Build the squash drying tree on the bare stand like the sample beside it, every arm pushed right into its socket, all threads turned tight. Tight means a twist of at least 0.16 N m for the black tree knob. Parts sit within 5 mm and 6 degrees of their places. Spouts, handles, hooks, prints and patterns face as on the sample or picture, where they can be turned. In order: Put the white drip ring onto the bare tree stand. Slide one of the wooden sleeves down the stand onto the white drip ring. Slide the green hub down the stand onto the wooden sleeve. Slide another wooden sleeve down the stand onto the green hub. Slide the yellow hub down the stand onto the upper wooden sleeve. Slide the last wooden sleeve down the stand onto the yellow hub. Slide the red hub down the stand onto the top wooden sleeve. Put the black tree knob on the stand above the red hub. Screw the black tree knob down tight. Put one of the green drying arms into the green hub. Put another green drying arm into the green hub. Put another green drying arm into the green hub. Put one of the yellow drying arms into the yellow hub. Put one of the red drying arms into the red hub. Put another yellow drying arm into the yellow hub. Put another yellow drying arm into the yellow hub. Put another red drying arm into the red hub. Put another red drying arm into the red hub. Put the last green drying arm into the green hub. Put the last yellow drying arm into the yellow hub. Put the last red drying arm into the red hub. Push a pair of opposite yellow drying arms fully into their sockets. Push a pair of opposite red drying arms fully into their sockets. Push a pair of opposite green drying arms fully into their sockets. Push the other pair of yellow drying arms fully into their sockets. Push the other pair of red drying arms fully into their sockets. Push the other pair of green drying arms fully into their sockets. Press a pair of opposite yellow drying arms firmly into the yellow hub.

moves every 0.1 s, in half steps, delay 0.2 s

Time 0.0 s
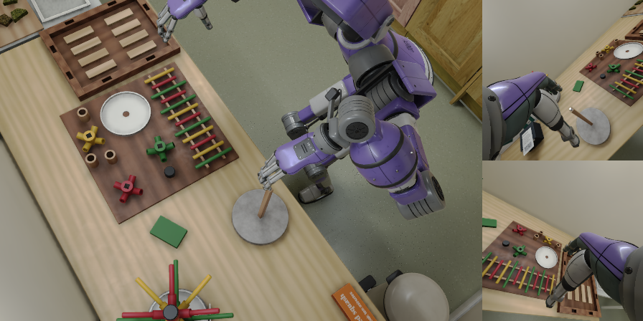C566 R483730440500600500406500465096t515488623i521606624m504606625r487607622e517715516 L544729347500600500594500535096t515512623i521394624m504394625r487393622e618730333

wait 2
Li501500500r500511501
Li502500500m501500500r500542494
Li502500500m502500500r502563467
Lr503550448
Lr503523456
Lr501504479
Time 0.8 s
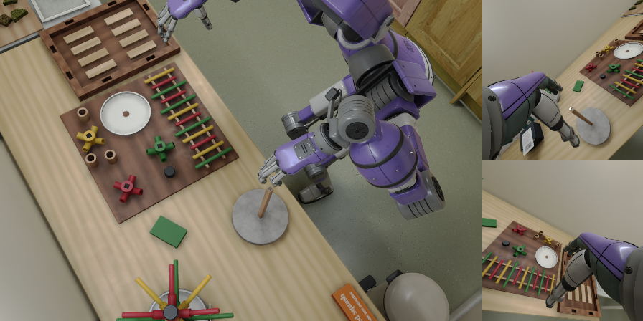C566 R483730440500600500406500465096t515488623i521606624m504606625r487607622e517715516 L544729347500600500594500535096t515512623i523395624m505394625r488438613e618730333

Lr500500492
hold
hold
Ri501500500r500489501
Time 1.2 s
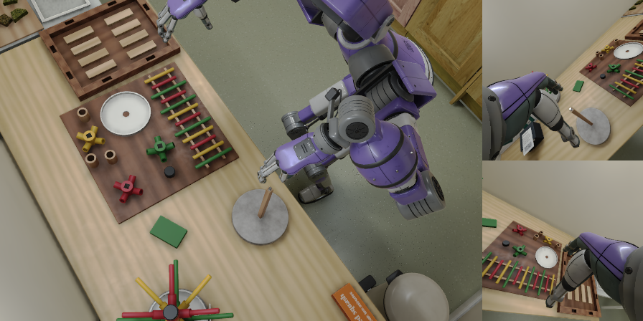C566 R483730440500600500406500465096t515488623i521606624m504606625r487607622e517715516 L544729347500600500594500535096t515512623i523394624m506394625r490461569e618730333

Ri502500500m501500500r500458494
Ri502500500m502500500r502437467
Rm502500500r503450448
Rr502478458
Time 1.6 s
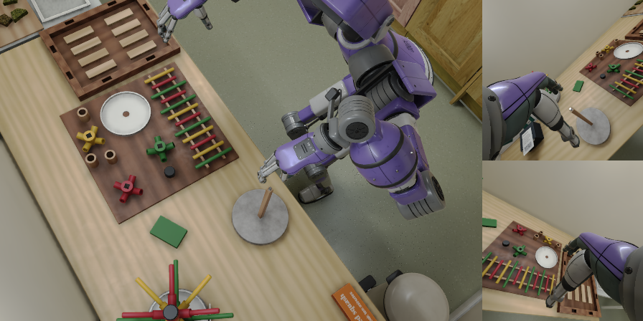C566 R483730440500600500406500465096t515488623i522605624m504606625r487590622e517715516 L544729347500600500594500535096t515512623i523394624m506394625r490460567e618730333

Rr501496479
Rr500499493
Ri500498501r500500495 Li501502501
Rt500506501i500491501m500494500 Lt500494501i501509501m500506500
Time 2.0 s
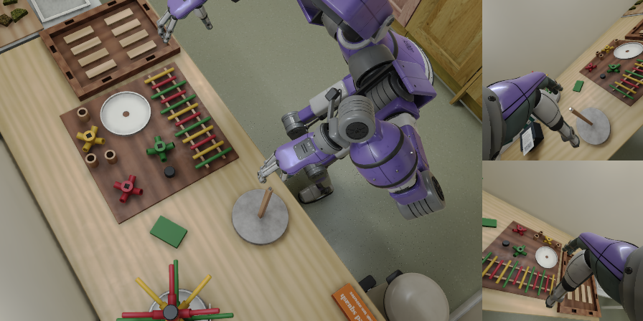C566 R483730440500600500406500465096t515488623i523606624m506606625r490540571e517715516 L544729347500600500594500535096t515512623i523394624m506394625r490460567e618730333

R496500498t500511501i500486501m500488500r500501498 L496500498t500489501i500514501m500512500
Rt500511501i501488500m500488500 Lt500489501i500512500m500512500
Rt500512500i501490500m500488500 Lt500488500i500510500m500512500
Rt500513500i500489500m500488500 Lt500487500i500511500m500512500
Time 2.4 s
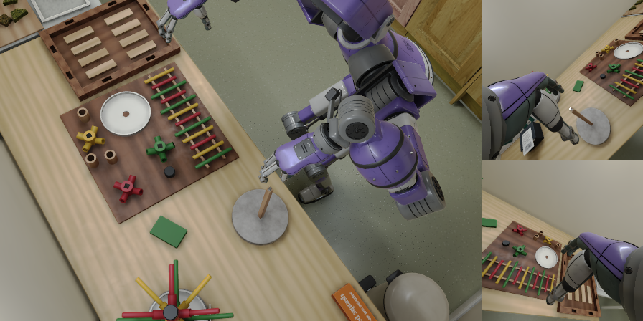C566 R483729440500600500406500465089t515494624i523596626m506600625r490540567e517715516 L544729347500600500594500535089t515506624i524404626m506400625r490460567e618730333

Rt500512500i500489500m500488500 Lt500488500i500511500m500512500
Rt500513500i500489500m500488500 Lt500487500i500511500m500512500
Rt500511500i500488500m500488500 Lt500489500i500512500m500512500
Rt500510500i500487500m500488500 Lt500490500i500512500m500512500
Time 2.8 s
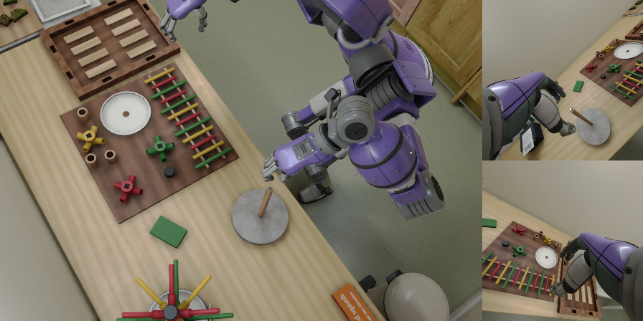C566 R483730440500600500406500465059t515509624i524582626m506584625r490540566e517715516 L543729347500600500594500535059t515491624i524418626m506416625r490460567e618730333

R500494500t500509500i500487500m500488500 L500494500t500491500i500513500m500512500
R502480501t500509500i500494500m500488500e496494495 L502482501t500491500i500506500m500512500e483498498
R502464501t500510500i500495500m500495500e495482493 L502466501t500490500i500506500m500505500e476490499
R500452500499500502500t500504500e499470493 L499454502499500502500t500499499i500503499e475478500
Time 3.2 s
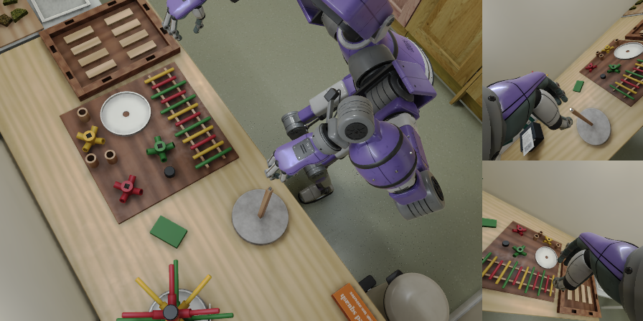C566 R483729440500600500406500465031t515522624i524566626m506569626r490540566e517715515 L543729347500600500594500535031t515478624i524433626m506431625r490460567e617730333

R502448501t501511497i499491498m500493498r500500498e502466492 L502446501t501488496i499509497m500507497r500499498e471472503
R502452501t500501500i500499500m500497500r501500500e502464492 L502450501t500498500i500501500m500502500r500500499e478470504
R500452500t500506499i499497499m500497499r501500500e503462495 L500452500t500495499i500502500m500502499e482466504
R500458500t501515495i499494497m500494497r500500498e504462497 L500458500t501486495i499506498m500506497r500500498e489466503
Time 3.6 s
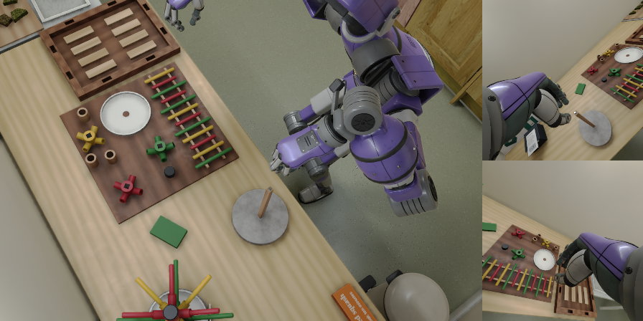C566 R483720440500600500406499465015t515531624i524560625m506562625r490540566e517709514 L544719347499600500594501535016t515470623i524440625m506438625r490460566e612726333

R502452501t500499500i500502500m500501500r499500500e505458498 L500454500t500502501i500498500m500499500r500500501e489464503
R500456500t499494502e505458498 L502456501t500500501i500499500m500500501r500500501e491464504
R500454500t499491503r500500502e507456499 L500456500t501494499i500502500m500503500r500500498e493462505
R498456499e508456498 L498456499t499504501i500497501m500498501r500500501e492462507
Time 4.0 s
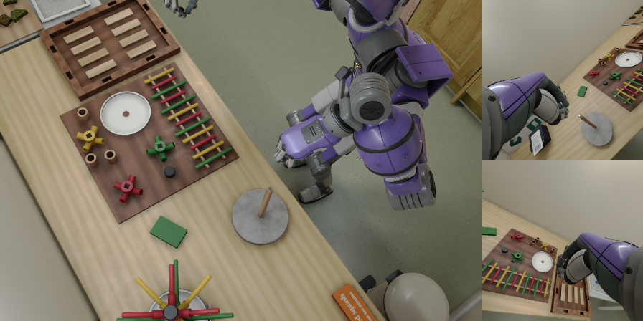C566 R483709441500600500406499465000t516542621i523555623m506556623r490540564e518701513 L544709347499600500594501535000t516459621i523445623m506443623r490460565e609719334

R499462497e507460499 L498460499t499506502r500500501e490468506
R498478499e507466504 L497476501e500474504
R496492498 L496492500501500498500
R496504500501500498500 L496502498
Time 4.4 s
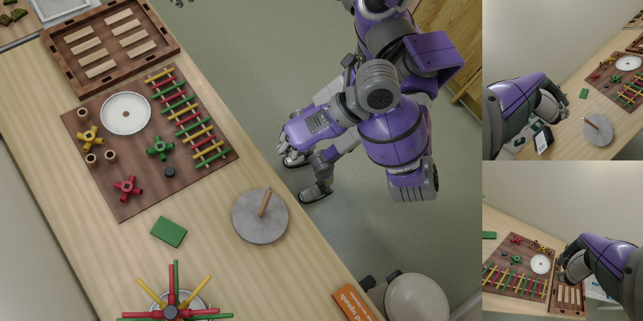C566 R483700440500600500406499465012t515533624i523561625m506561625r490540566e519691512 L544700347499600500594501535009t515464623i523440625m506440625r490460566e607711335

hold
L500496500
hold
hold
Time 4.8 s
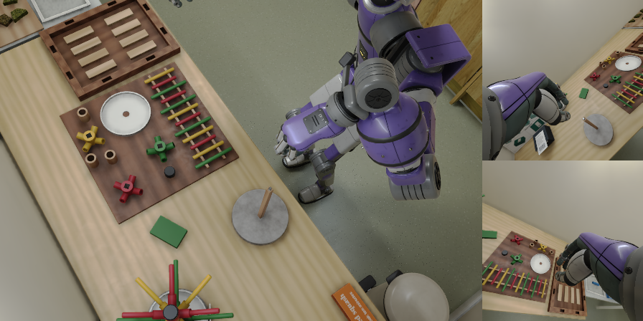C566 R483700440501600500406501465012t515533624i523561625m506561625r490540566e520690513 L543699347500600501594499535013t515468624i523439625m506439625r490460566e607709336

B502502506
B508505518
B515510535
B521514550
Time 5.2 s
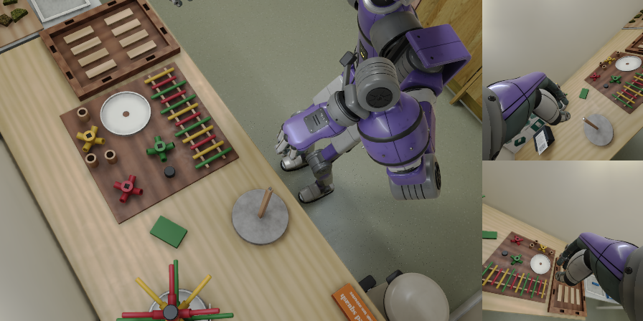C566 R483700440500600500406500465012t515533624i523561625m506561625r490540566e519689512 L544699347500600500593500536013t515468624i523439625m506439625r490460566e608709335

B525518561
B528520568
B529521571
B528521569
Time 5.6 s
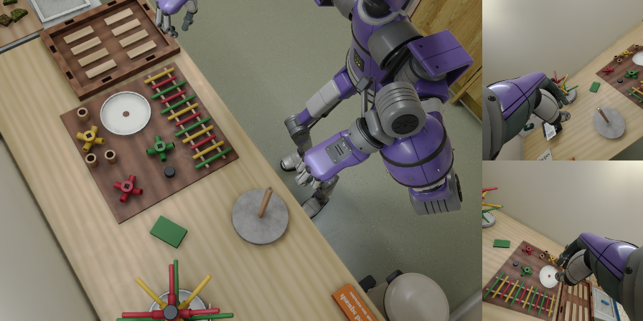C566 R481700413500600500412500452012t515533624i523561625m506561625r490540566e508689490 L554699329500600500588500548013t515468624i523439625m506439625r490460566e619709327

B525519562
B521516553
B515510537
B509506522
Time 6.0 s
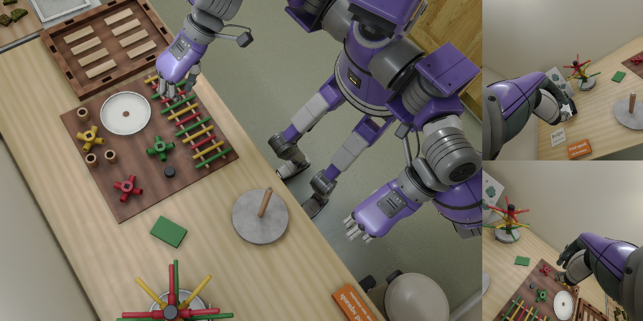C566 R486700373500600500423501436012t515533624i523561625m506561625r490540566e497689453 L575699305500600501576500565013t515468624i523439625m506439625r490460566e639709316

hold
hold
hold
hold
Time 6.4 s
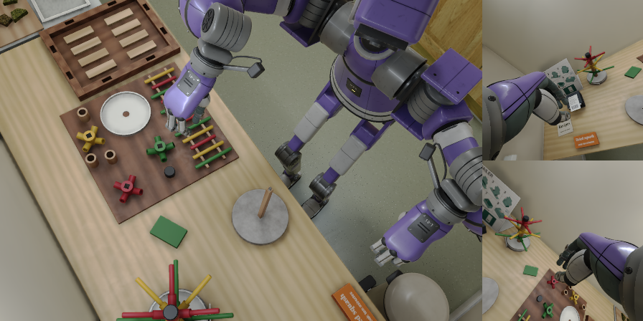C566 R490700358500600501428501430012t515533624i523561625m506561625r490540566e495689440 L584699298500600501571500570013t515468624i523439625m506439625r490460566e647709314

hold
R493504505494506481500
R487508516487514461500
R481512524483518450500
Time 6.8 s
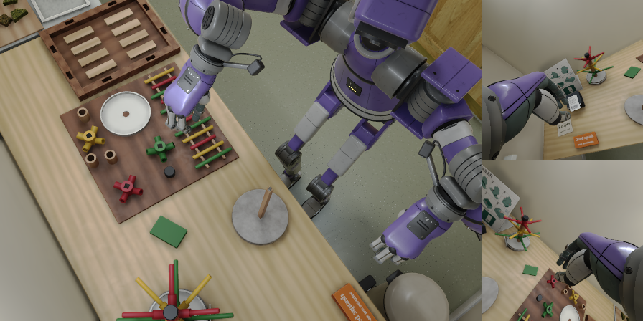C566 R490700359500600500428500430012t515533624i523561625m506561625r490540566e495689440 L583699299500600501571500570013t515468624i523439625m506439625r490460566e647709314

R481514524482518448500
R482516522482520445500
R482516522481520442500
R482518525479520441500
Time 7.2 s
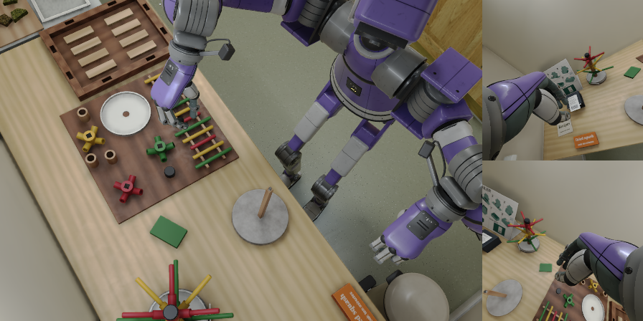C566 R488702363531594488424517438012t515533624i523561625m506561625r490540566e491696446 L583699299500600501572500570013t515468624i523439625m506439625r490460566e647709314

R482518525479520441500
R484520526481520442500
R485520524481520442500
R485520524481520442500
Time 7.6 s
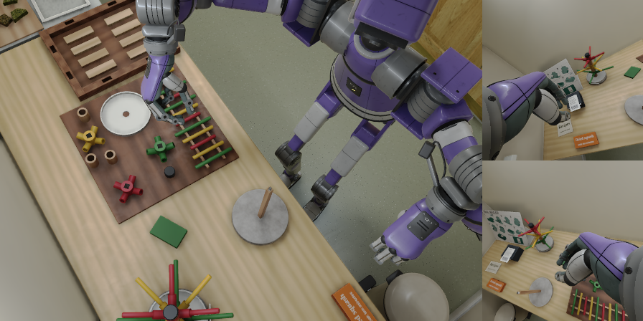C566 R486705367564570468427541445012t515533624i523561625m506561625r490540566e488706455 L583699298500600501571500570013t515468624i523439625m506439625r490460566e647709314

R487520525481520442500
R488520523480520444500
R490522524481520442500e509542564
R491522522481520442500
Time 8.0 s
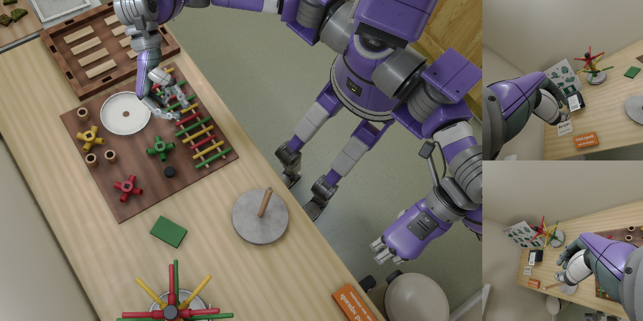C566 R484707371580533449441561447012t515533624i523561625m506561625r490540566e487718467 L583699298500600501571500570013t515468624i523439625m506439625r490460566e647709314

R491522522480520444500
R493522521480520444500
R493522521481518442500
R495522522481518442500
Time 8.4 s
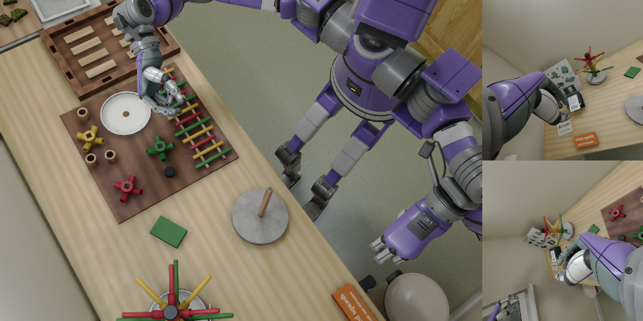C566 R481710375576491435462574445012t515533624i523561625m506561625r490540566e490727480 L583699299500600501571500570013t515468624i523439625m506439625r490460566e647709314

R496522520481520442500
R496520520481520442500
R497518519479520441500
R497516519480520444500
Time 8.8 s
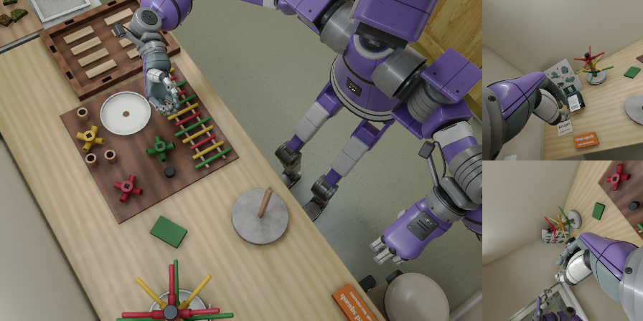C566 R479713380554453430486577438012t515533624i523561625m506561625r490540566e495733493 L583699298500600501571500570013t515468624i523439625m506439625r490460566e647709314

R497518519480520444500e526514536
R498516517482518445500e524518528
R499516515482516448500e523530521
R500512513484516453500
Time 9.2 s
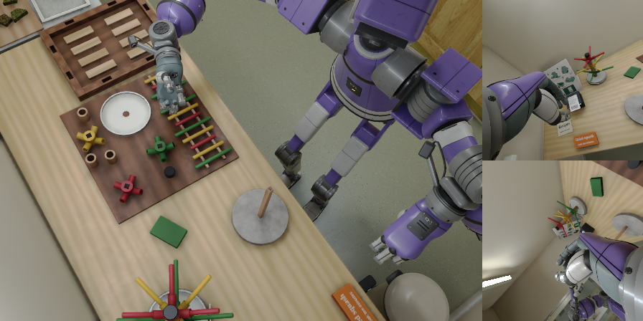C566 R477716384519428433506569427012t515533624i523561625m506561625r490540566e501735501 L583699298500600501571500570013t515468624i523439625m506439625r490460566e647709314

R499510511487514461500
R499506506491508475500
hold
R499500502
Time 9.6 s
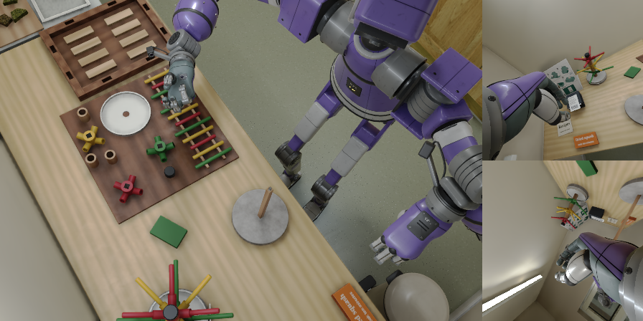C566 R476718387485420442518556419012t515533624i523561625m506561625r490540566e506744505 L584699298500600501571500570013t515468624i523439625m506439625r490460566e646709314

hold
hold
R498500499
R487506500503502495500
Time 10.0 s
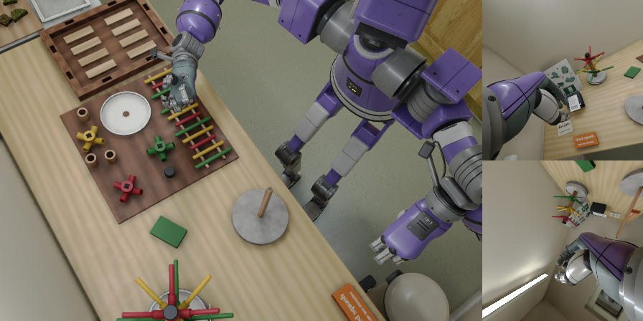C566 R475718388481420443519554418012t515533624i523561625m506561625r490540566e507746505 L583699299500600501571500570013t515468624i523439625m506439625r490460566e646709314

R458518503506510480500
R417538508511520463500
R377562519514528444500
R347588537515536424500
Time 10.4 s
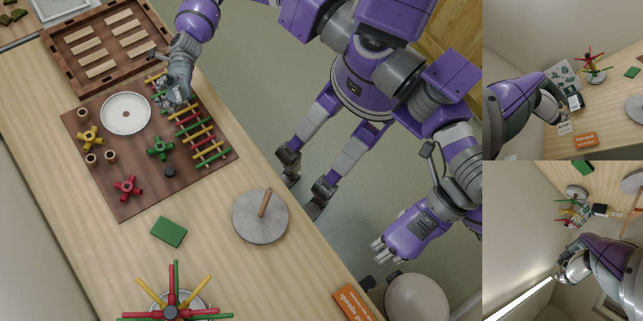C566 R469721388471424442521554418012t515533624i523561625m506561625r490540566e507746505 L584699298500600501571500570013t515468624i523439625m506439625r490460566e646709314

R335616560516542406500
R341642583512548391500e496496495
R366658603509552380500e497502494
R402670616503554370500e498508492
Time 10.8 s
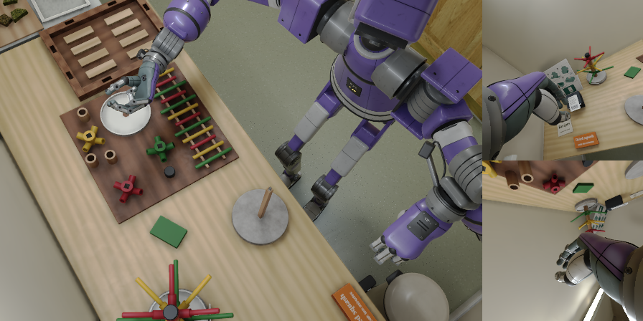C566 R435743398422462451529548417012t515533624i523561625m506561625r490540566e506746504 L583699298500600501571500570013t515468624i523439625m506439625r490460566e646709314

R444666619494554366500e497510489
R490642608487550371500
R526618593483548373500
R547582570480540388500
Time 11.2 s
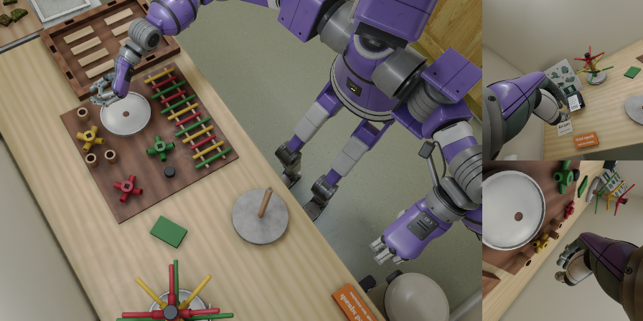C566 R417781423413546484527519406012t515533624i523561625m506561625r490540566e505747502 L583699298500600501571500570013t515468624i523439625m506439625r490460566e647709314

R555550550477532402500
R556526536478526414500e494498494
R545506522481518433500e494496494
R534498513485512451500e496498495
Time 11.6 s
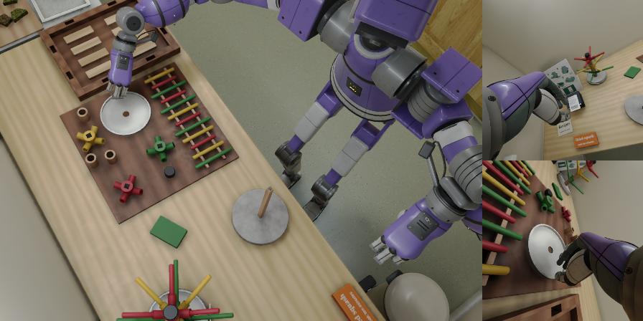C566 R429798437469594489503489401012t515533624i523561625m506561625r490540566e505748501 L583699298500600501571500570013t515468624i523439625m506439625r490460566e647709314

R521496507491508470500
hold
hold
R500500500500500500500
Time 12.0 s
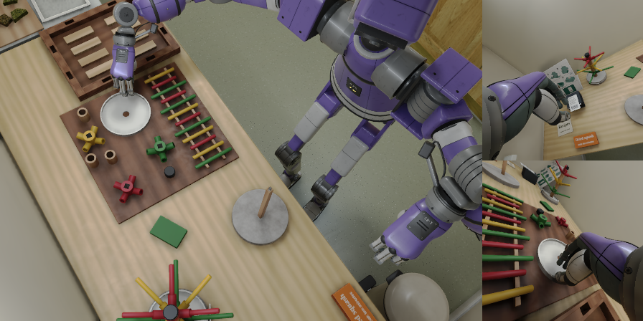C566 R437798439498598481490481402012t515533624i523561625m506561625r490540566e504747500 L583699298500600501571500570013t515468624i523439625m506439625r490460566e646709314

hold
R500502500
R498514504
R494528508
R494534506
R496532503
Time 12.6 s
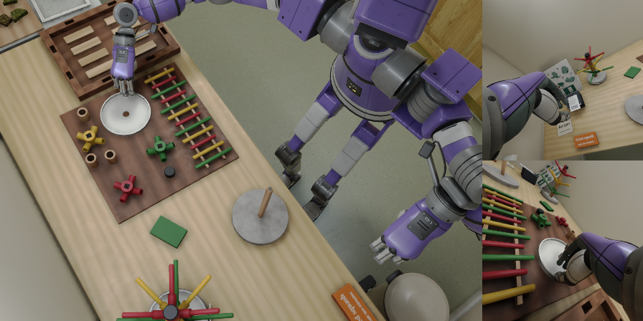C566 R437800440498598481490481402012t515533624i523561625m506561625r490540566e504748500 L584699299500600501571500570013t515468624i523439625m506439625r490460566e646709314

R500522500
hold
hold
hold
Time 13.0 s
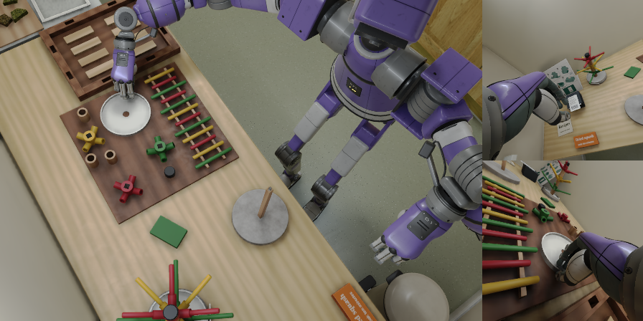C566 R436805440498598481490481402012t515534624i523561625m506561625r490540566e504751497 L584699299500600501571500570013t515468624i523439625m506439625r490460566e646709314

Rt500503500i500496500m500497500
Rm500496500
Rt500504500i500496500m500496500
Ri500495500m500496500
Rt500503500m500496500
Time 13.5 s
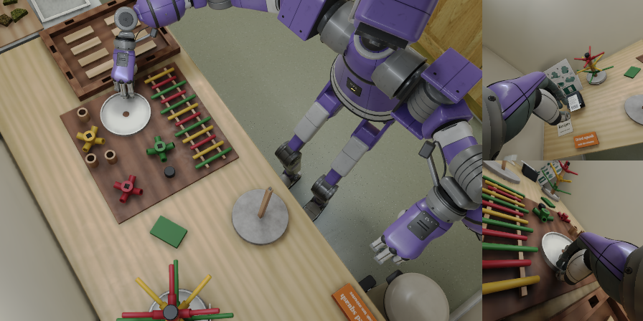C566 R436805441498598481490481402006t515536624i523557625m506558625r490540566e504751497 L584699299500600501571500570013t515468624i523439625m506439625r490460566e646709314

Rt500503500i500495500m500496500
Rt500498500i500499500m500496500
Rt501512495i499494497m500495497r500500499
Rt504528487i497487494m499489493r500500497
Rt506541476i495481490m498483489
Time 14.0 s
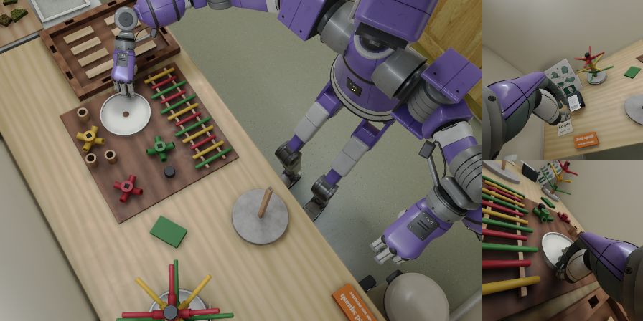C566 R436805440498598481490481402001t515537624i524554626m506553625r490540566e504751497 L584699298500600501571500570013t515468624i523439625m506439625r490460566e646709314

R502496501498498499500t506539477i495481490r500500497
R501474503493498501500i494480489m498482489r500500497
R504446497487498502500r500500497
R518422483484492501500t506537478r500500497
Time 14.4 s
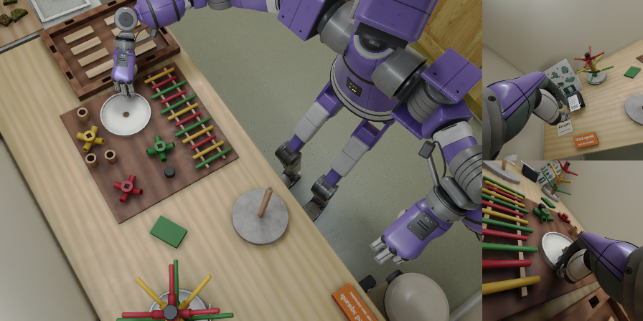C566 R436805440498598480491480402000t515540623i524553625m507552624r490540563e504751497 L584699298500600501571500570013t515468624i523439625m506439625r490460566e646709314

R538418463484486496500
R558426442488480493500i494480490r500501497e502476517
R573436426489478494500
R581440420491480495500
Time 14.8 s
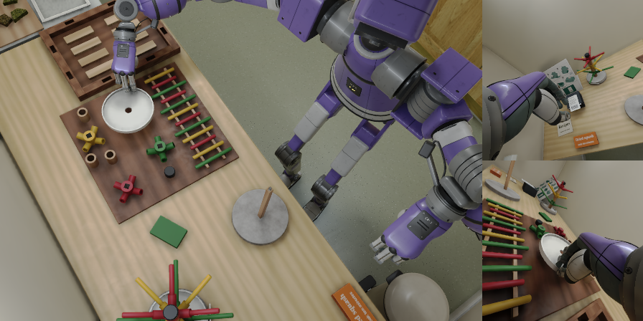C566 R440791436500596470496470405000t515541623i524552625m507553625r490540559e505747501 L584699299500600501571500570013t515468624i523439625m506439625r490460566e646709314

R581440420493482496500i494479489r500501498
R580438422493484496500
R579440424495484497500e491492491
R581440423495484497500e486494484
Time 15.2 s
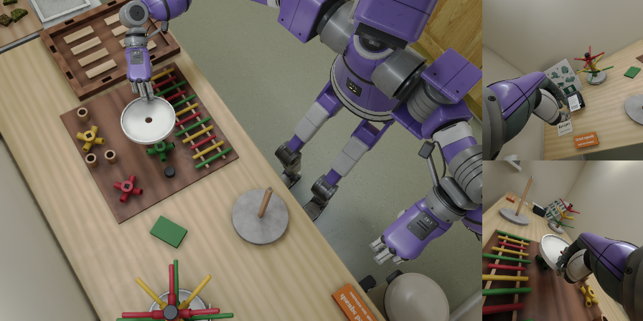C566 R456778420507594466508465407000t515541623i524553625m507553625r490542557e505744504 L583699299500600501571500570013t515468624i523439625m506439625r490460566e646709314

R580440425495486497500e484502475
R581440423496486498500e480510465
R581438423497486501500e477512454
R583442424497486501500e475514444
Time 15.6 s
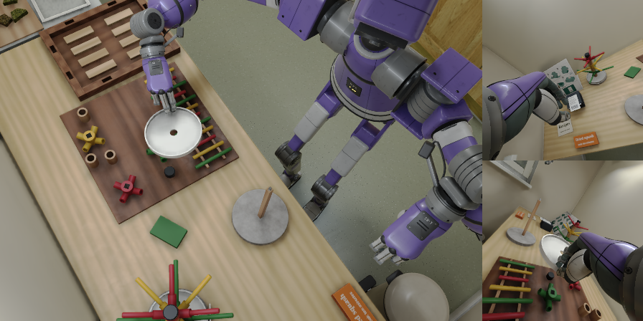C566 R474765404513592464518462409000t515541623i524553625m507553625r490542556e502743501 L583699298500600501571500570013t515468624i523439625m506439625r490460566e646709314

R584442422497486501500e473514431
R584442422499486502500
R586446423501486503500
R589450422503484504500
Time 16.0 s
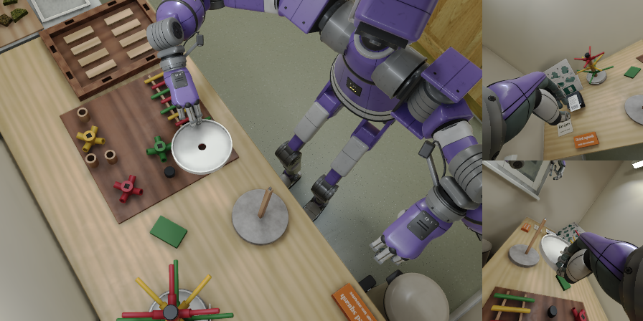C566 R491752388516592465528462412000t515541623i524553625m507553625r490542556e497745489 L584699299500600500571500570013t515468624i523439625m506439625r490460566e647709314

R586456423503484506500t507536479m497481488r500501500
R581464428503484506500
R572476436504484505500
R560488446504486505500
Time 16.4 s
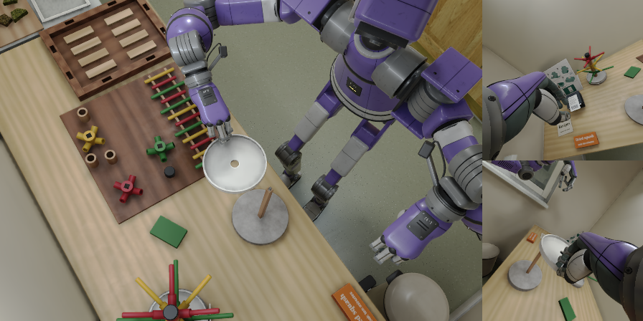C566 R510742371516594469539465415000t515541623i524553625m507553625r490542556e491746467 L583699299500600500571500570013t515468624i523439625m506439625r490460566e647709314

R548500457503486504500
R535510469501486503500t506535480
R521514482501488503500t505528486i495483492m498485491
R509510491t505525488i496485493m498486492
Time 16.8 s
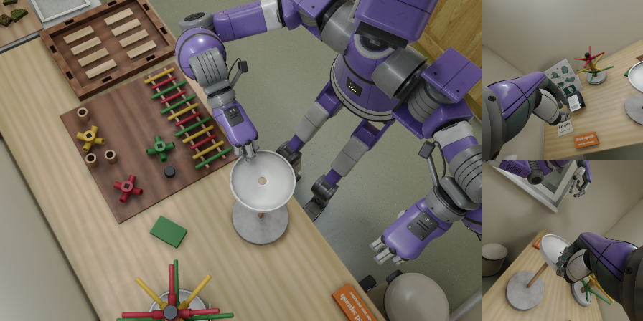C566 R523739360516595475549470418000t515541623i524553625m507553625r490543556e491743449 L584699298500600500571500570013t515468624i523439625m506439625r490460566e647709314

Rt505526488
Rt506528487i493488494
Ri495486493m501487492
hold
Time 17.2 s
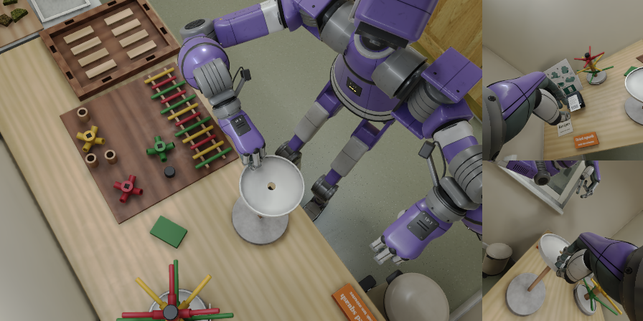C566 R526741357516596476554471421000t515539623i525552625m504552625r490543556e492744445 L583699298500600501571500570013t515468624i523439625m506439625r490460566e647709314

Rt504526488i498482492
R504502505
R509508509
R511510510
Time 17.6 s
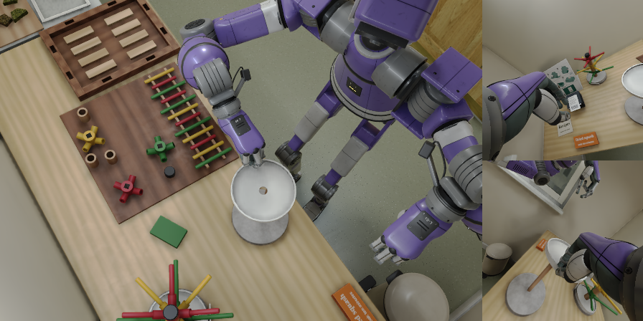C566 R526741357516596476554471421000t517541623i521554625m508551624r490543556e492744445 L583699298500600501571500570013t515468624i523439625m506439625r490460566e647709314

R511508510499498502500
R508506506
hold
hold
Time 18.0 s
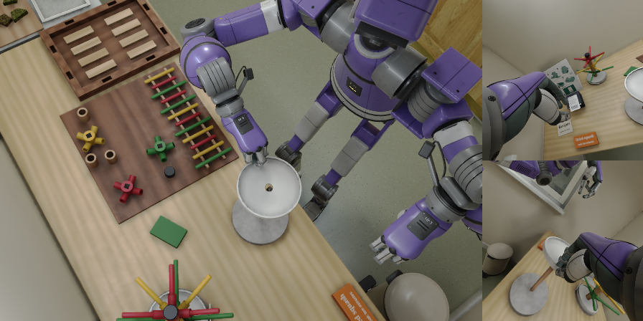C566 R528743359516596476554471421000t517540623i523554626m509552624r490543556e492745447 L583699299500600501571500570013t515468624i523439625m506439625r490460566e647709314

hold
R500500500496500500500t501526487i497484492
R500500500493500501500
R500508500
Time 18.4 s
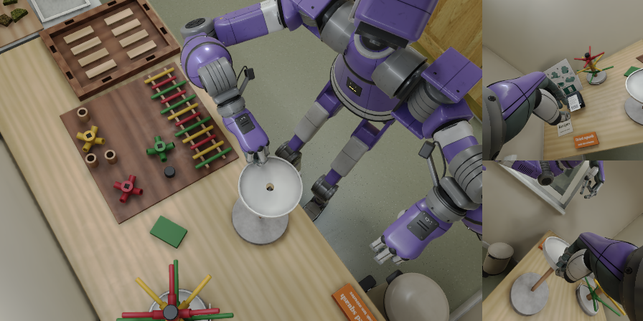C566 R528743359516596476555471421000t517540623i523554626m509552624r490543556e492746448 L583699298500600501571500570013t515468624i523439625m506439625r490460566e647709314

R500514500
R500518500498500499500
R500514500
R500512500
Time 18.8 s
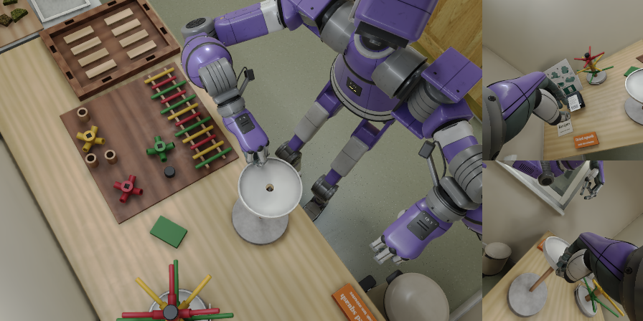C566 R528745359515595473555469422000t517541623i522554625m509552624r490543556e492747449 L583699299500600501571500570013t515468624i523439625m506439625r490460566e647709314

R500510500
hold
hold
hold
